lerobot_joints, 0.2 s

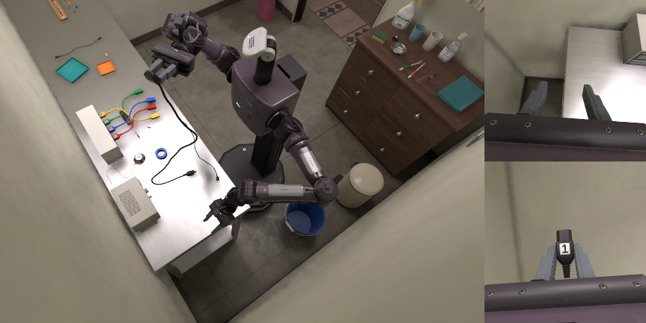R joints 136 20 -67 79 -44 -26 -60, 514 70 1740, 80 51 30, 53 -85 1, 25. L joints 110 81 -110 121 -55 -23 -57, 537 332 1056, 65 0 -76, 0 -100 0, 52. Torso joints 774. Base. Camera 675 623 2400, -29 -31 -91, -82 57 6
{"right_j1.pos": 136.0, "right_j2.pos": 20.4, "right_j3.pos": -67.3, "right_j4.pos": 79.2, "right_j5.pos": -44.2, "right_j6.pos": -26.1, "right_j7.pos": -60.3, "right_grip.pos": 22, "left_j1.pos": 109.8, "left_j2.pos": 81.3, "left_j3.pos": -110.2, "left_j4.pos": 121.2, "left_j5.pos": -55.2, "left_j6.pos": -22.5, "left_j7.pos": -56.7, "left_grip.pos": 47, "t1.pos": 774.0, "forward.pos": 0.0, "left.pos": 0.0, "turn_left.pos": 0.0}

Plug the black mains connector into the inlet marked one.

{"right_j1.pos": 143.6, "right_j2.pos": 11.1, "right_j3.pos": -70.2, "right_j4.pos": 63.9, "right_j5.pos": -44.5, "right_j6.pos": -31.8, "right_j7.pos": -64.4, "right_grip.pos": 0, "left_j1.pos": 109.8, "left_j2.pos": 81.4, "left_j3.pos": -110.2, "left_j4.pos": 121.2, "left_j5.pos": -55.1, "left_j6.pos": -22.5, "left_j7.pos": -56.7, "left_grip.pos": 47, "t1.pos": 774.0, "forward.pos": -0.1, "left.pos": 0.1, "turn_left.pos": 0.0}
